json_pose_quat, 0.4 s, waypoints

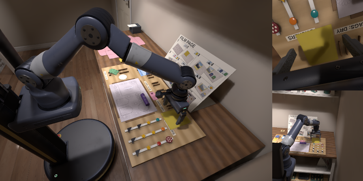R 601 -282 77, 0 0 -100, 0 100 0, 110. Base. Camera 307 -550 594, 25 65 -72, 94 -35 1
{"arm": {"position": [0.601, -0.282, 0.077], "rotation": [0.001, -0.001, 1.000, 0.002], "gripper": 0.110}, "base": [0.000, 0.000, 0.000]}

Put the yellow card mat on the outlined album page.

{"arm": {"position": [0.617, -0.288, 0.026]}}
